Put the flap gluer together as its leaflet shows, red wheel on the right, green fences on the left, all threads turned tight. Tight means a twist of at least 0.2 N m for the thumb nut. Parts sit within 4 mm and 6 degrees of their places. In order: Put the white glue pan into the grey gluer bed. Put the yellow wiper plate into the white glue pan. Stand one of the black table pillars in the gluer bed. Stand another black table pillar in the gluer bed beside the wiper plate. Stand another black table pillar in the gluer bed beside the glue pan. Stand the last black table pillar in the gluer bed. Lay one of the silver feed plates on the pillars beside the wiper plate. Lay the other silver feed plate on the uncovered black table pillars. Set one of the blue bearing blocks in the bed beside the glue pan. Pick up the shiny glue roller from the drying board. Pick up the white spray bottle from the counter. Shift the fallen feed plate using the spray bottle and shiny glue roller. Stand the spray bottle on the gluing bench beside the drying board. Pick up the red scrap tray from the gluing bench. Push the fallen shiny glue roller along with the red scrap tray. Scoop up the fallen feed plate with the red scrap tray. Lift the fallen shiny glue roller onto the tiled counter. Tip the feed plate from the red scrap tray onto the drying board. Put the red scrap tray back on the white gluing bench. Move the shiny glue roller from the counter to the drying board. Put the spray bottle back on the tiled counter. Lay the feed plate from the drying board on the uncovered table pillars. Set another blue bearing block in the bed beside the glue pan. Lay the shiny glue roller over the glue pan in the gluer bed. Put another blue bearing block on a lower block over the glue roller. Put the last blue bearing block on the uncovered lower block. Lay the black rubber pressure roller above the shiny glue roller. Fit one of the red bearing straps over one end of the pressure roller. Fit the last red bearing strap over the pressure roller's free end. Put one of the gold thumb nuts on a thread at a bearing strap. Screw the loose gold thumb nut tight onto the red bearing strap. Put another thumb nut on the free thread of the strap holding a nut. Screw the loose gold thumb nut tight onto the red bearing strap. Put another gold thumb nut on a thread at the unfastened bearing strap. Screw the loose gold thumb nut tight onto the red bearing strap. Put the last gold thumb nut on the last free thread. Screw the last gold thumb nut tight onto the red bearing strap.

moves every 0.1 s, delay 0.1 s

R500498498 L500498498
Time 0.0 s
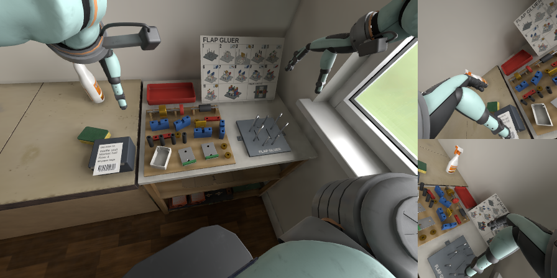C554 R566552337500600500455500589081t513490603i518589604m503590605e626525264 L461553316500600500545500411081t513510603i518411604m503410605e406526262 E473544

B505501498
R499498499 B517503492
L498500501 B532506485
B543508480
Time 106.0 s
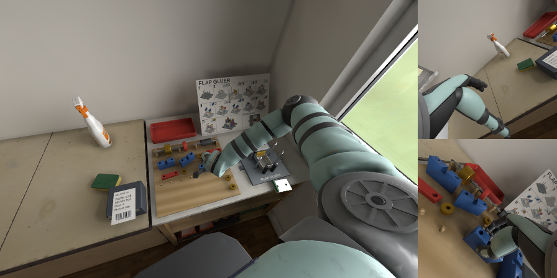C549 R506657343500600500476500597018t513524605i518555605m503554606e567565332 L380588249500600500546499411081t513510603i518411604m503410605e401502169 E473544

Rt500504499i500498500m500497499
Rt501511497i499495498m500494499
Rt501518495i499491497m501492498
Rt502520493i499490496
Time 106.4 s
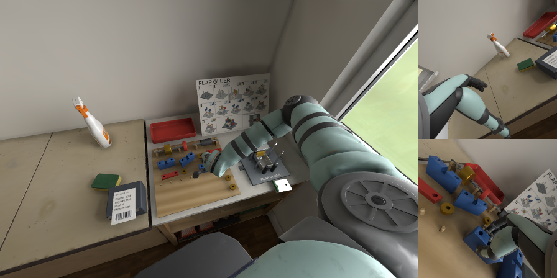C549 R506657343500600500476500597016t513524605i518553606m503553606e567565332 L380588249500600500546499411081t513510603i518411604m503410605e401502169 E473544

R501497500m501493497
R501491500t501519494i500490496m500492497e499492502
R502482500t501518494i500489496
R508471501500504500500
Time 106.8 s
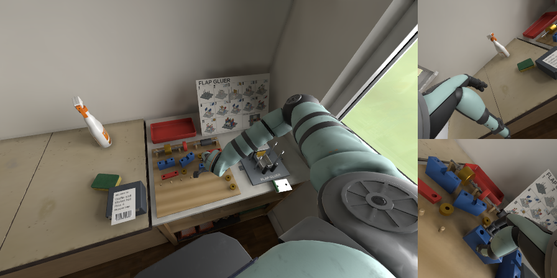C549 R506656343500600500476500597015t514525604i517553605m504552606e567563332 L380588249500600499546499411081t513510603i518411604m503410605e401502169 E473544

R517464503500509500500
R531463506500516500500e524473496
R544467509500523500500e528472493
R552472511500527499500
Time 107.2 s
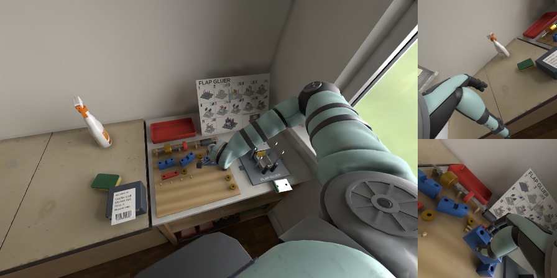C549 R514642344499600500489500599015t514525604i518553605m503552606e575553331 L380588249501600500546499411081t513510603i518411604m503410605e401502168 E473544

R554477511500528499500
R555480511500529500500
R556480512500530500500
R556480512500529499500
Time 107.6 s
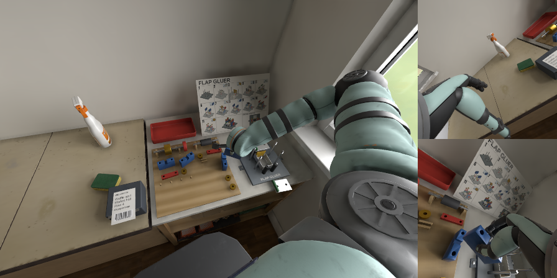C549 R536632349499600500531500595015t514525604i518553605m503552606e589544325 L380588249500600500546499411081t513510603i518411604m503410605e401502169 E473544

R556481512500529499500
R556481511500530499500e520482481
R556481512500530499500e517484482
R556484512500530499500e514489484
